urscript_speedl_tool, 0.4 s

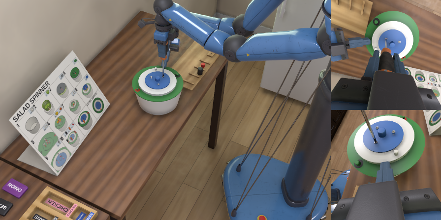R -3 1326 1479, -21 57 -79, -97 -1 26, 0. L -4 1183 1399, 1 100 1, -34 1 -94, 30. Base. Camera 1458, 0 74 67, 100 0 0

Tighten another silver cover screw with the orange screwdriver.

speedl(in_tool([0.000, 0.000, 0.000, 0.00, 0.00, 0.00]), a=5) # right
rq_move(254) # right
speedl(in_tool([0.000, -0.001, -0.018, 0.01, 0.00, -0.42]), a=5) # left
rq_move(254) # left
set_base([0.000, 0.000, 0.000])
